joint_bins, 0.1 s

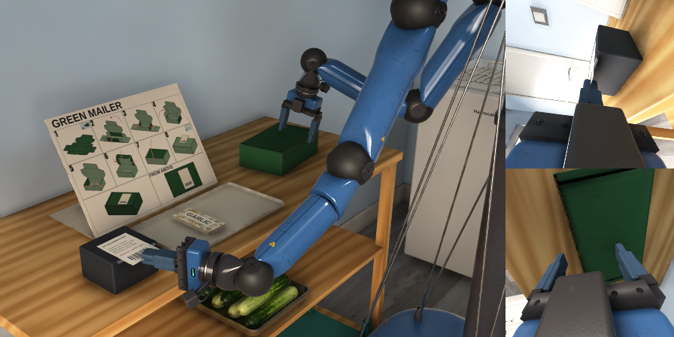R joints -33 21 98 -4 -108 -66, 510 50 98, 20 5 -98, 97 12 20, 90. L joints 85 29 40 -81 66 -22, 333 787 76, 94 35 -1, 0 -1 -100, 0. Torso joints 657. Base. Camera -524 1486 731, 59 -70 -39, -77 -64 0

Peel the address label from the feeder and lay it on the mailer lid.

128 128 127 128 128 128 245 130 126 134 126 129 133 1 128 128 128 128
